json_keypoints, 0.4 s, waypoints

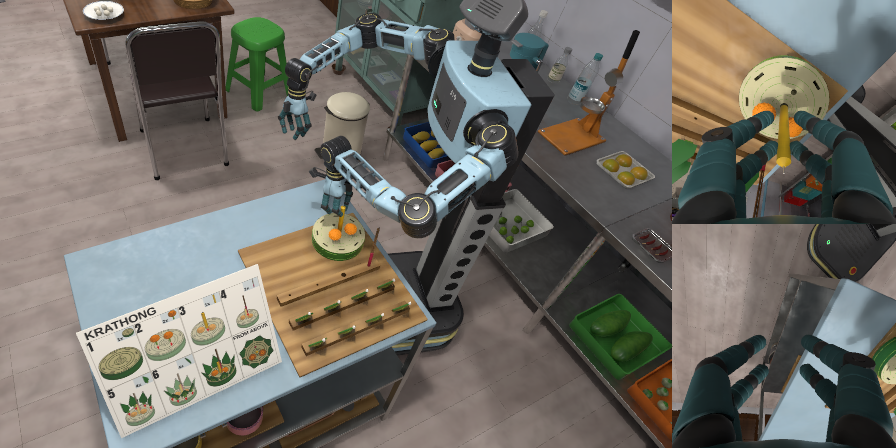R 516 -263 952, 5 17 -98, -59 80 11, 36, tips 19 -26 131, 19 26 131, -19 26 131, -19 -26 131. L 431 112 951, -11 10 -99, -65 -76 0, 20, tips 19 18 131, 19 -18 131, -19 -13 129, -19 13 129. Base. Camera 749 1115 2076, -20 -63 -75, -98 18 11
{"right": {"points": [510.8, -282.8, 1070.4, 532.7, -284.8, 949.2, 499.9, -240.3, 955.3], "thumb": [18.6, -26.2, 131.3], "index": [18.6, 25.7, 130.8], "middle": [-18.6, 25.7, 130.9], "ring": [-18.6, -25.9, 130.9]}, "left": {"points": [444.2, 100.7, 1070.1, 417.6, 97.0, 951.5, 443.8, 127.3, 951.4], "thumb": [18.8, 18.1, 131.2], "index": [18.6, -18.1, 131.0], "middle": [-18.6, -12.9, 129.4], "ring": [-18.6, 13.0, 129.4]}, "base": [0.0, 0.0, 0.000]}

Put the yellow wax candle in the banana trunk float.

{"right": {"points": [511.1, -282.7, 1070.3, 533.1, -285.0, 949.1, 500.0, -240.1, 955.2], "thumb": [18.6, -25.9, 131.5], "index": [18.6, 26.4, 130.7], "middle": [-18.6, 25.3, 130.9], "ring": [-18.6, -25.4, 131.1]}, "left": {"points": [443.4, 101.1, 1058.5, 417.8, 97.0, 939.6, 444.1, 127.6, 939.7], "thumb": [18.7, 18.2, 131.3], "index": [18.6, -18.5, 131.1], "middle": [-18.6, -0.2, 123.6], "ring": [-18.6, 1.4, 124.5]}, "base": [0.1, 0.5, 0.000]}
